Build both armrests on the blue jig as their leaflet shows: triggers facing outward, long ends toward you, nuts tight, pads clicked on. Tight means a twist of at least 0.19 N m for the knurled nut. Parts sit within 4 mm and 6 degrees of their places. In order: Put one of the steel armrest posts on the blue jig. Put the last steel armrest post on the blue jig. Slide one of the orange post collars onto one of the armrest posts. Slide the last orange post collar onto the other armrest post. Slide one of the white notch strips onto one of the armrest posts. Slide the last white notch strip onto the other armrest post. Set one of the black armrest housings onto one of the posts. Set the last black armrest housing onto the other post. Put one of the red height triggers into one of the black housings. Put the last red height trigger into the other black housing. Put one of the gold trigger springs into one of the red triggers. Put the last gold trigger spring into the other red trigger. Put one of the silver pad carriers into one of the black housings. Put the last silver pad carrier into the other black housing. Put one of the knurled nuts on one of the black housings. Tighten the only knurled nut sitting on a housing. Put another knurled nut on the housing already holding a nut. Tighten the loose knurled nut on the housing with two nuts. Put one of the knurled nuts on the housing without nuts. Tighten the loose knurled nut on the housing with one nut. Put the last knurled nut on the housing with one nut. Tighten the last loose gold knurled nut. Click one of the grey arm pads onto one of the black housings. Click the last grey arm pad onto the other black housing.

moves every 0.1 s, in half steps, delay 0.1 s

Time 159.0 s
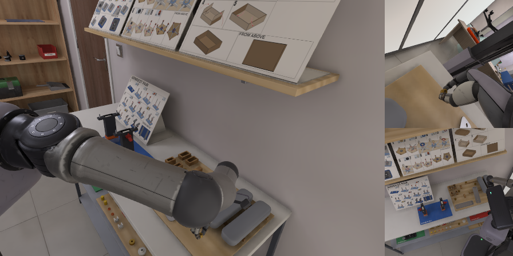C529 R512650363501600500423501436001t513530605i513550606m506537556r491535550e506572321

R399448634
R399450634
R401450634
R402452636
R400454636
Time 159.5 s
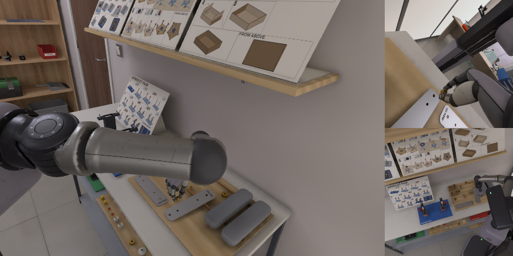C529 R493640390501600500424500435001t513530605i513550606m506537556r491535550e509564344

R400456636
R398456637503500501500
R398456637t502507498r500501499
R395456636e439482628
R393456634
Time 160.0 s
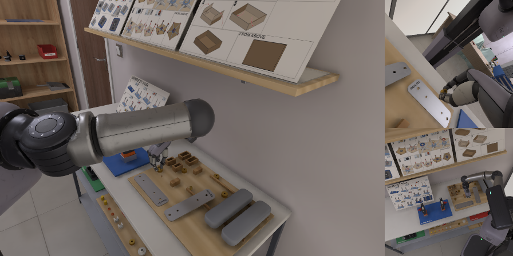C529 R474631417501600500424500435001t513530605i513550606m506537556r491535550e501557372

R391456631
R389456629
R388456627
R391460622
R397464614
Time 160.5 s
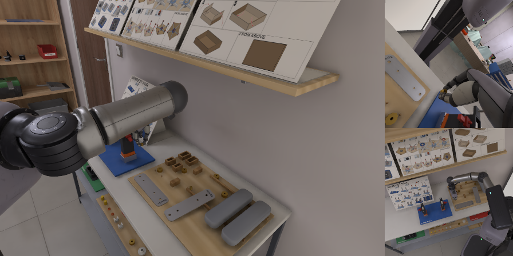C529 R453623443500600500424500436001t513530605i513550606m506537556r491535549e482556395

R413474594
R433486571
R459504541
R477516518
R491518505
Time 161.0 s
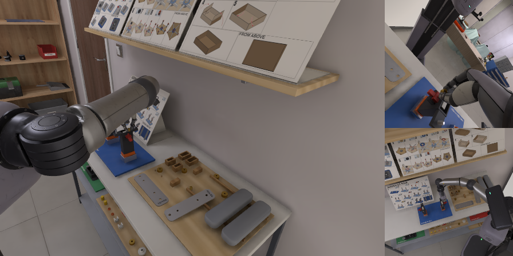C529 R439620459500600500424500435001t513530605i513550606m506537556r491535549e464561406

R496512501
hold
hold
hold
hold
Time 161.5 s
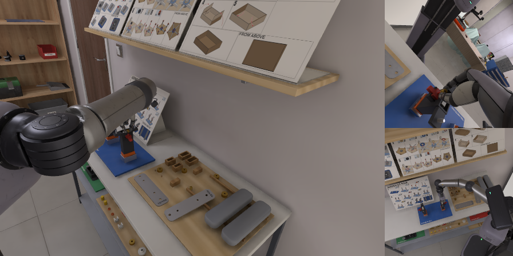C529 R438622460500600501424500435001t514530605i513550606m506537556r491535549e463562406

hold
hold
R499498496
hold
hold
R499498496
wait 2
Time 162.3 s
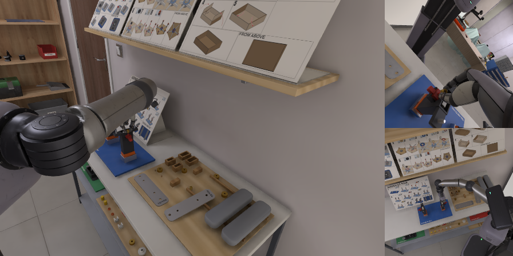C529 R438622459500600501424500436001t514530605i513550606m506537556r491535549e464562406

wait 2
R496500499
R496502499503500501500
R496506499
R497510499
R497512499
R497512499
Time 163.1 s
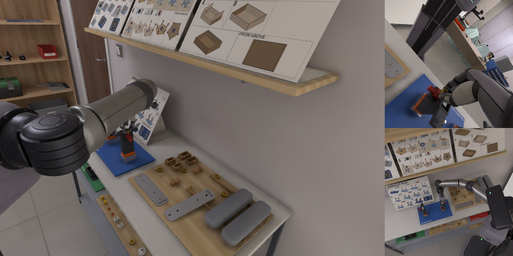C529 R438624460499600502424501436001t514530605i513550606m506537556r491535549e464563406

R497512499
R497512499
hold
R497504499
hold
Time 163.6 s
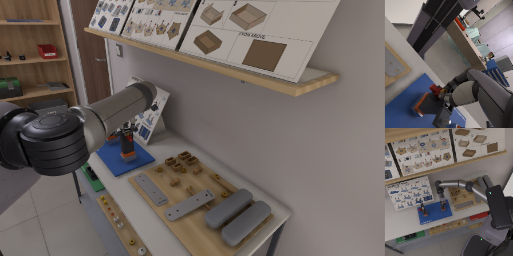C529 R438626460499600502424501436001t514530605i513550606m506537556r491535549e463564406

hold
Rt501505499i501495499
R497496499t500502500i500498500
Rt500499500i500501500
R497492499t500498500i500502500
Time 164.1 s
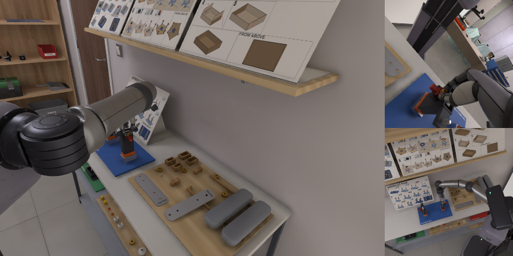C529 R438626460499600502424501436002t513529605i513550606m506537556r491535549e463564406

R499478498t500497499i500503499
R501464496500498500500t500496500i499504500
R515466487500490500500t500493500i499506500m500500502r500499503
R534482476499478498500r500499504
R564506458499460498500r500499504
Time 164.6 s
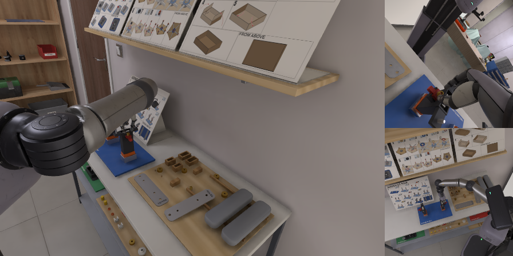C529 R440621458500600502427501432012t513522605i513556606m506537558r491535552e465561405

R591526443499444498500t499499500m500500502r500499503
R612540430498432501500r500499502
R622550424498424501500m500500502r500500502
R627554420497420499500m499500502
R629556419497418499500
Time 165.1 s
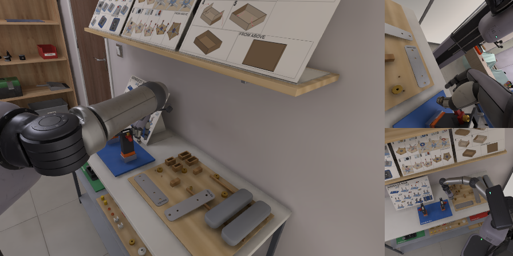C529 R461629446499600501463501407014t512521605i513558606m506536560r491534555e476561400

R630556421499418498500m500500502
R628556422499416498500
R629556424499416498500
R627558425497414499500
R625558425497414499500
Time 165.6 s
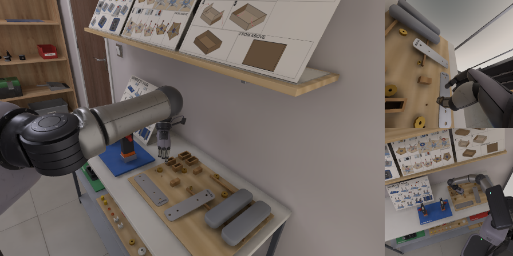C529 R487641431500600501519501402014t512521605i513558606m506536562r491534556e488561390

R620558429499416498500
R603554436499426498500
R582550448499440498500
R552546466499462498500
R527540480500480500500
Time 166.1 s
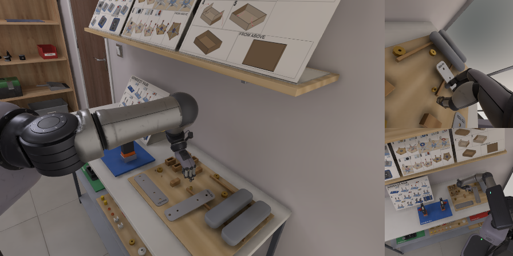C529 R507652419500600500562500421014t512521605i513558606m506536562r491534556e497561380

R510528492
hold
hold
hold
hold
R497508499t500502499i500498499
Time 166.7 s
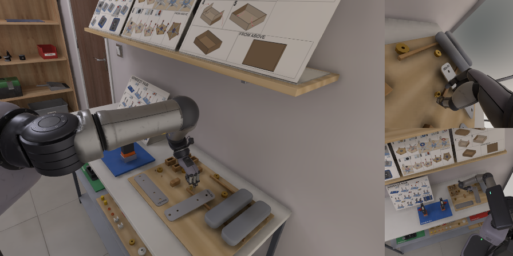C529 R509656418500600500564500423014t512521605i513558606m506536562r491534556e497563380

R498516501
R498526501i500499500
R497528499
R497524499
R497518499
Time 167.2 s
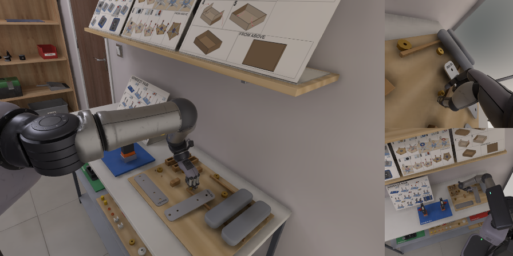C529 R508660418500600500564500423011t513523604i513556606m506536562r491534556e496565381

hold
hold
hold
R497500499
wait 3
Rt500503501i500495500
Ri500494500
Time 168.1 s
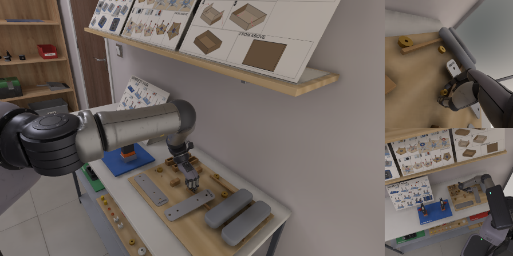C529 R509662418500600500564500423010t513523604i513556606m506536562r491534556e495566382

Rt500504500i500494500
Rt500506500i501493500
Rt500506500i501493500
R498500501500498500500t500505500i501492499
Rt500502499i501494498
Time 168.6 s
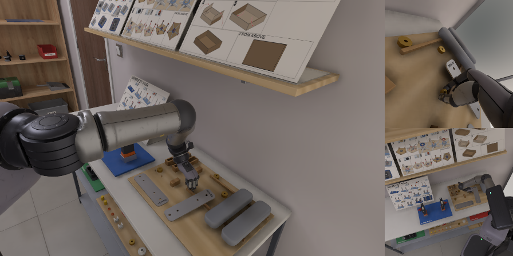C529 R508661418500600500564500423002t513529605i513550607m506536562r491534556e495566382

Rt501506498i502490497m500500499r500500498
Rt501507497m500500497
Rt501509498r500500497
Rt501508498m500500497
hold
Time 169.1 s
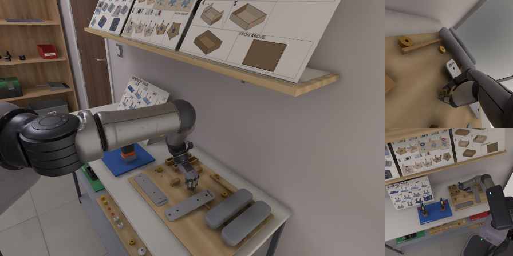C529 R508661418500600500565500424001t512529605i514548606m506536559r491534553e495566382

Rm500500497r500500498
hold
hold
Rm500501499r500501498
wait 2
R498486501
R494472502
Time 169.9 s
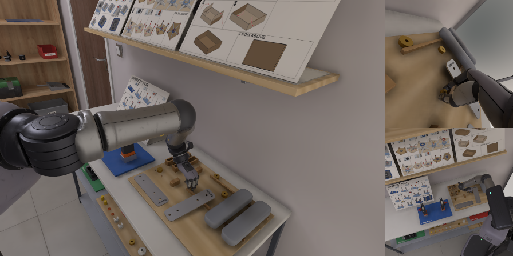C529 R508661418500600500565500424002t512529605i514548606m506537556r491535549e495566382

R477460514500492500500
R455454530500480500500
R425448554500462500500
R403442570499450498500
R389440579500442500500
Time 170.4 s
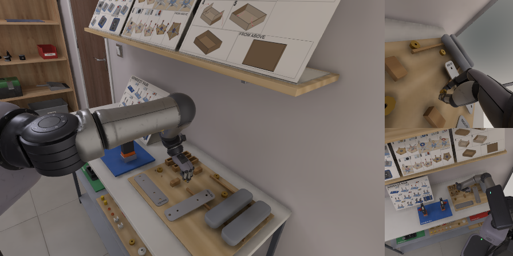C529 R499653425500600500576500435002t512529605i514548606m506537556r491535549e493561385

R388444577500444500500t502508498
R404452565500454500500
R426462550500468500500
R453476530500482500500
hold
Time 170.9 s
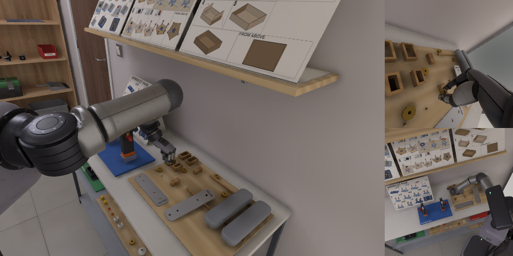C529 R482644437500600500592500460002t513529605i514548606m506537556r491535549e485556392

R489494506
hold
hold
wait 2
R497498499 B501501500
B507507500
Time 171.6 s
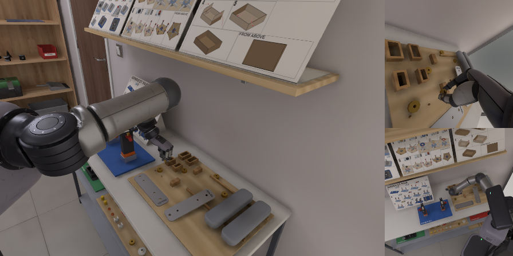C529 R481643438500600500592500461002t513529605i514548606m506537556r491535549e484555393

B517518500
B526528500
B531534501
B531533501
B524526500
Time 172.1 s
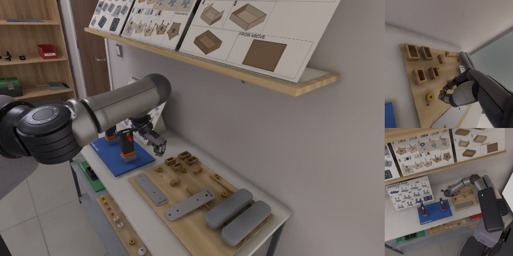C529 R467643454500600499592500461002t513529605i514548606m506537556r491535549e472555408

B513514500
hold
hold
hold
hold
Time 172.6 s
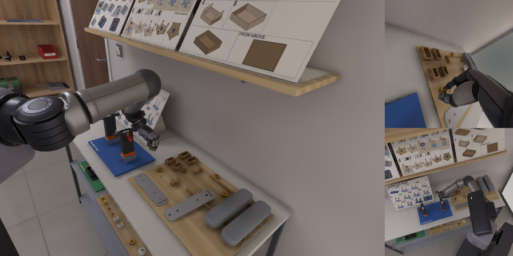C529 R466643457500600500592500461002t513529605i514548606m506537556r491535549e469555412

hold
hold
hold
R496496501
R487486517500496500500
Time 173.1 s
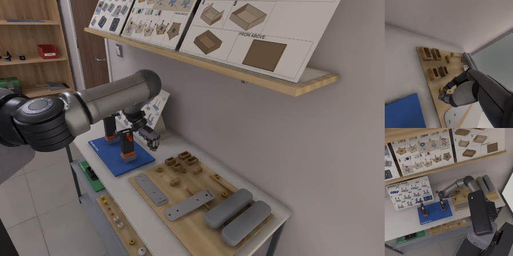C529 R465643457500600500592500461002t513529605i514548606m506537556r491535549e469555412

R476472537500492500500
R464448564500480500500
R453428587500468500500
R434416600500452500500
R415414600500440500500
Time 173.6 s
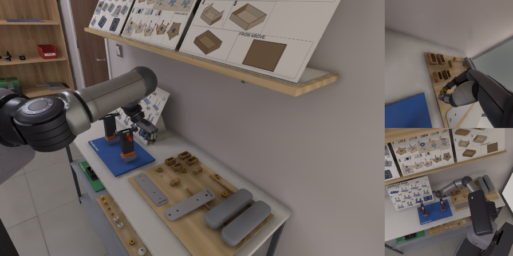C529 R459634470500600499597500476002t513529605i514548606m506537556r491535549e462552417

R392424588502430499500
R373436575502426499500
R357450566502426499500
R347460561502430499500
R343470560500434500500
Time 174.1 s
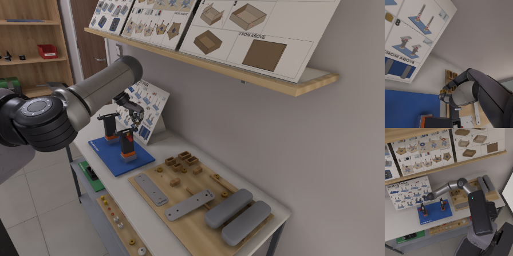C529 R438622485500600500598500519002t513529605i514548606m506537556r491535549e449547422

R344476564500438500500
R350480568500442500500
R361482571502448499500
R388492564502458499500
R416500553502470499500
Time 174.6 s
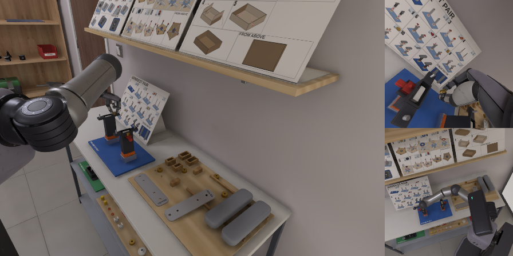C529 R409618499501600499583500556002t513529605i514548606m506537556r491535549e430550428

R450514533
R475522519501492502500
R491520505
R498512501
hold
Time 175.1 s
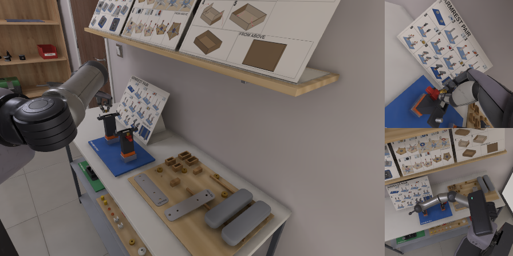C529 R400621505500600499577500564002t513529605i514548606m506537556r491535549e424555429

R499500498502500499500
hold
hold
hold
hold
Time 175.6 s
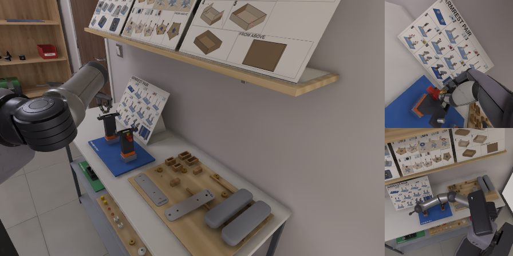C529 R400622505500600500577500564002t513529605i514548606m506537556r491535549e424555429

R502502499
R504504499
R504506499
R501504497
R499506498
R499506498
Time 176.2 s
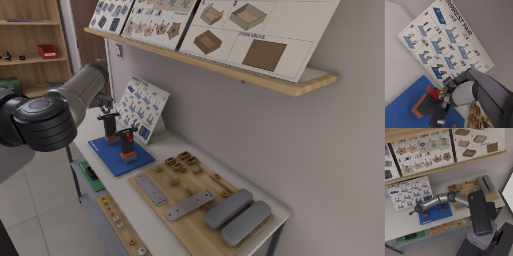C529 R401623505500600500577500564002t513529605i514548606m506537556r491535549e424556429

R499508498
R499510498
R499512496
R499512496
R499510496
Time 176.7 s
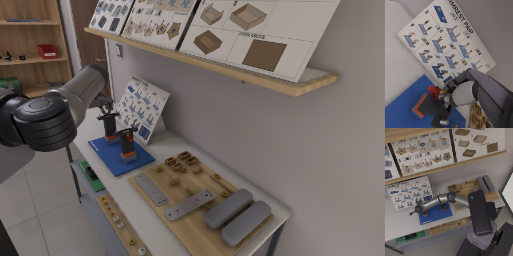C529 R401625505500600500577500564002t513529605i514548606m506537556r491535549e424557429

hold
hold
hold
R499498498t502506498i500494498
R499496498t501502499i500498499
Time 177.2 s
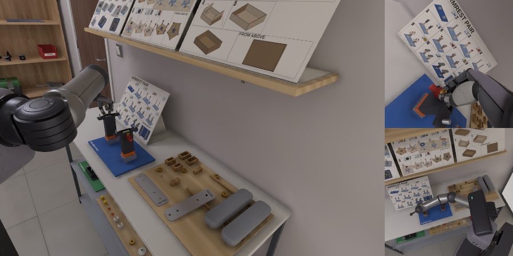C529 R401626504500600500577500564002t513529605i514548606m506537556r491535549e424558429

Rt500499500i500501500
R499490498t499498500i500502500
R499472498t499497500i500503500
R503448495t500496500i500504500
R522430478499506498500t500490499i500511499m500500502r500499503
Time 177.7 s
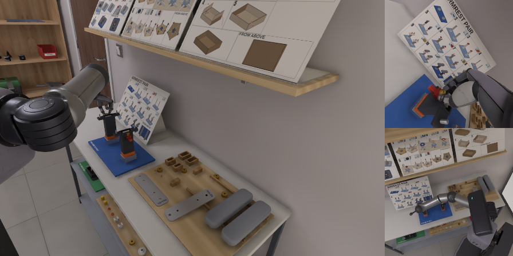C529 R401621504500600500577500564008t513524605i514553606m506537556r491535549e424556429

R550424454499514498500t500483499i499518499r500499504
R583438426497526497500t499477500i499523499m500498504r500499504
R607458404495536497500t500476500i500524500m500500504r500500503
R622482386495546497500t500485500i500516500m500500504r500500502
R628502378493550498500i500507499r500500502
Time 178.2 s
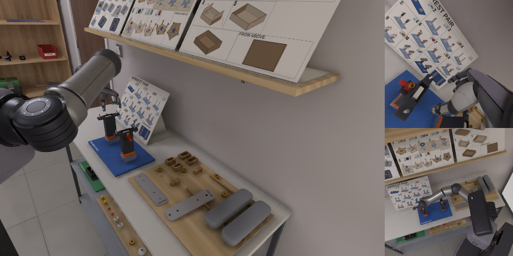C529 R417612491502600498586499550051t513497605i513583606m506537561r491534554e441542424

R629514375493554498500
R629524373493558498500
R625532375491560499500e600502446
R622536373491562499500
R622540373491562499500
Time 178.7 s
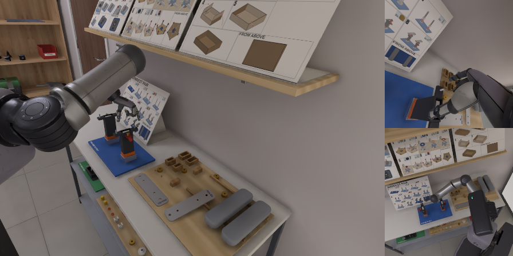C529 R442616467500600494599500514052t513495605i513584605m506537562r491534555e461539413

R621544374491564499500
R620548372489564499500
R618552373490564501500
R616554373490564501500
R614556374492562503500
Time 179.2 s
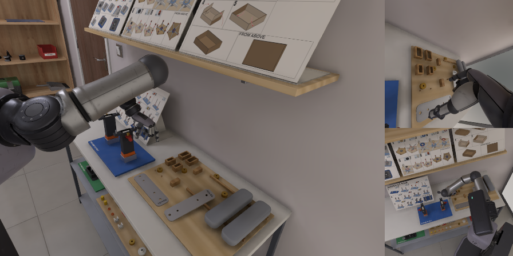C529 R466626442496599489596501471052t513495605i513584605m506537562r491534556e478544398

R614558374492562503500
R614558374493560504500
R612562375493558504500e555560387
R612564375495556504500e546568384
R611568377495554504500e535570388
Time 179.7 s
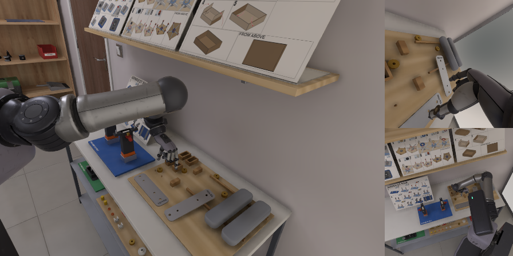C529 R489638417488599488576501435052t513495605i513584605m506537562r491534556e491554377

R608570380495550504500
R597568392497542503500
R580564410496532501500
R554554440498520501500
R529544467
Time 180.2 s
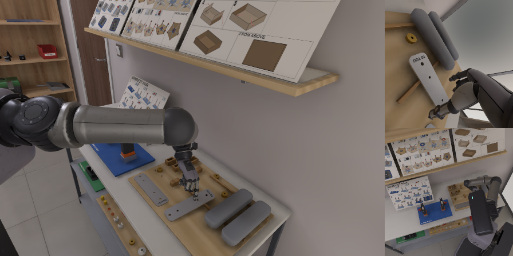C529 R507652397482598490555501417052t513495605i513584605m506537562r491534556e494564361

R511530488
R503516497499502498500
hold
hold
hold
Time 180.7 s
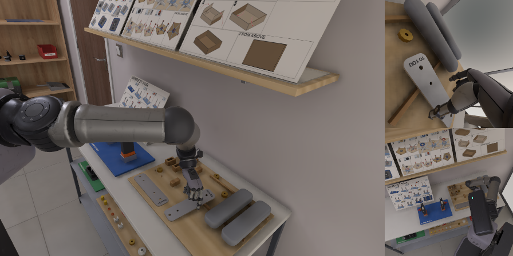C529 R509655396482598490554501416052t513495605i513584605m506537562r491534556e494564364

hold
hold
hold
R496498501
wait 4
R499506503t500505500i500494500
R499516503
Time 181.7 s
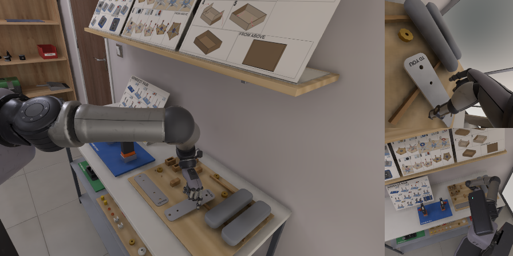C529 R508656396482598490554501416048t513498605i513580605m506537562r491534556e494563364

R499524503i500494500
R498528501t500504500i500494500
R498524501t500504500i500494500
R498516501t500504500i500494500
R498508501t500504500i500494500
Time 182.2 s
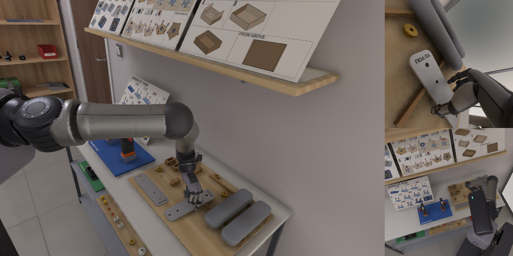C529 R508660397482598490554501416038t513504605i513572605m506537562r491534556e493563370

Rt500503500i500499500
Rt500503500
Rt500499500i500498500
Rt500507500i500490500m500500499r500500499
Rt501515499i502482498m500500497r500500497
Rt501520498i502479497
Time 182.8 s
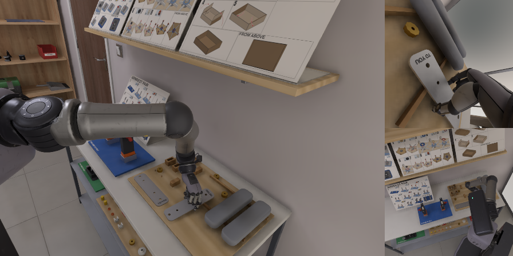C529 R508661397482598490554501416034t513506605i513568605m506537561r491534554e493563370

Rt501520498i502481497m500500497
Rt501522497i502479496m500500497r500500498
Rr500500498
Rm500500497r500500498
Rr500500498
R498496501
R498484501m500500498r500501498
R495470504498496501500
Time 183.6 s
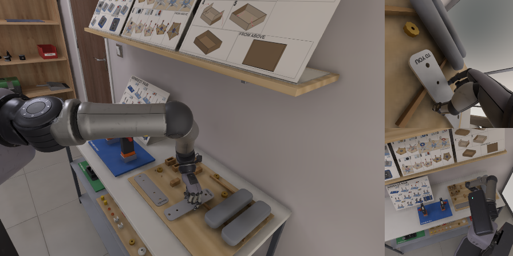C529 R508660397482598490554501416033t513507605i513568605m506537555r491534549e493563370

R480458515498482501500
R461450534498466501500m500501499r500501498
R435440557500446500500
R417434574498428501500
R405428584498416501500
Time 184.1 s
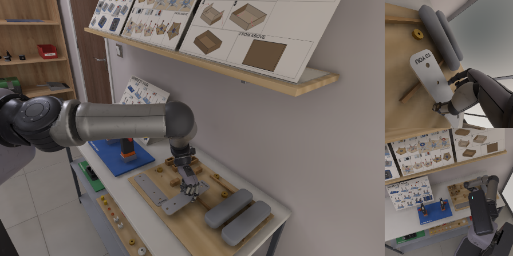C529 R500651404485598485573501432033t513507605i513568605m506538553r491536547e493560369

R402424587498412501500
R400424588498410501500
R398422586498408501500
R398424586498408501500
R396426587498408501500e468450557
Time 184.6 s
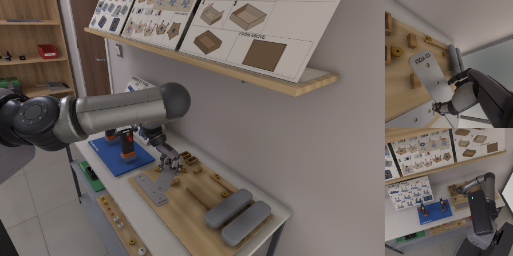C529 R481636421497597478599500487033t513507605i513568605m506538553r491536547e489550380

R398430586496408501500
R397434589497408499500
R397438589497408499500
R393442590497408499500
R392446593497406499500
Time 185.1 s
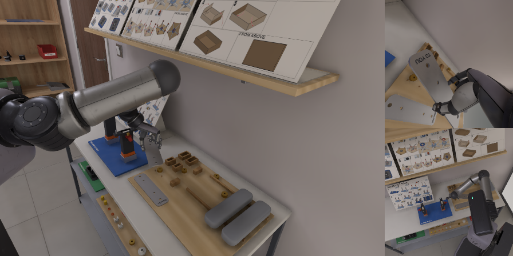C529 R464624437510597478590500543033t513507605i513568605m506538553r491536547e481540391

R392450595499406498500
R390458595500408500500e459474541
R391462597500408500500t502521498e459482541
R390470600500408500500e459488541
R388474602499408498500e457492543
